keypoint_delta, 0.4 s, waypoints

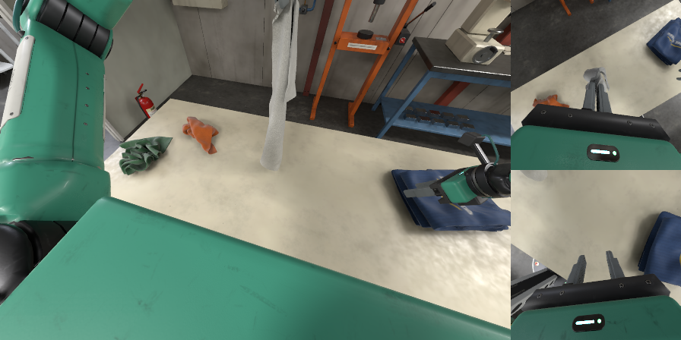R 447 419 229, -17 92 35, 91 0 43, 40. L 56 86 519, 37 85 36, 56 11 -82, 5. Base. Head 17 54. Camera 1492, 0 82 58, 100 0 0

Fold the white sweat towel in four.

R478499513491489519491488520 L502498510507500489494507491 B500500500
